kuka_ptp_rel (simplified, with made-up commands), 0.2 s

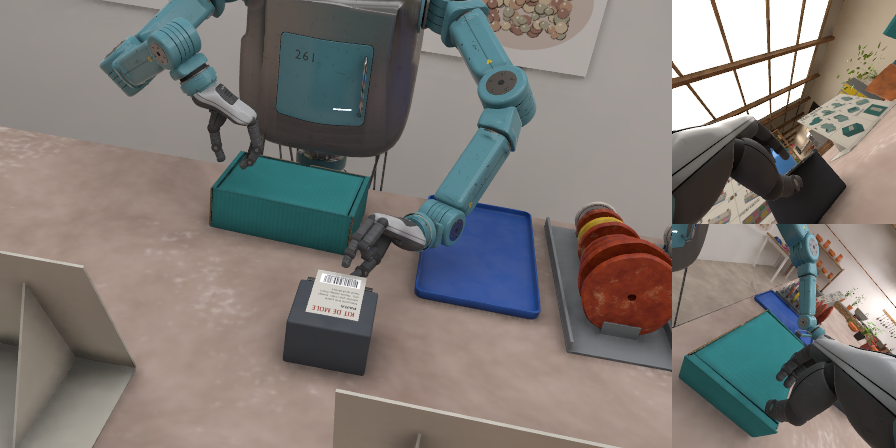R joints 64 27 -37 96 80 -91 -36, 515 -102 127, 0 2 -100, 7 100 2, 30, tips 15 24 124, 21 69 126, 4 69 125. L joints 87 29 -120 59 96 45 2, 736 146 81, 73 -46 -51, -43 28 -86, 16, tips 15 -25 124, 15 -68 125, 6 -44 74. Torso joints 226. Base. Camera 1772 187 747, -87 -6 -50, -14 98 12

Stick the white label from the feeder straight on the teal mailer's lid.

R: PTP_REL {A1 0.02, A2 -0.04, A3 -0.03, A4 0.02, A5 -0.04, A6 -0.01, A7 0.06}
R: GRIP(30.0)
L: PTP_REL {A1 -1.15, A2 -3.96, A3 0.19, A4 -6.70, A5 -1.54, A6 -0.42, A7 3.78}
